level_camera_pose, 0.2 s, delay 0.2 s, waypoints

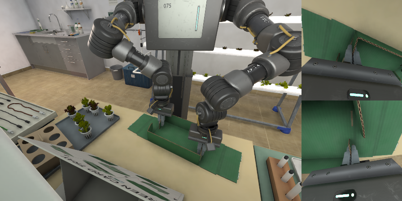R 34 506 550, 0 100 0, -92 0 40, 2. L 184 505 372, 0 100 0, -92 0 40, 2. Base. Camera 533, -2 55 83, 100 4 0
R508627387500600500408500540002 L546626343500600500408500540002 B500500500

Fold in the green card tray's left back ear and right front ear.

R511627387500600500401500514000 L542626344500600500401500513000
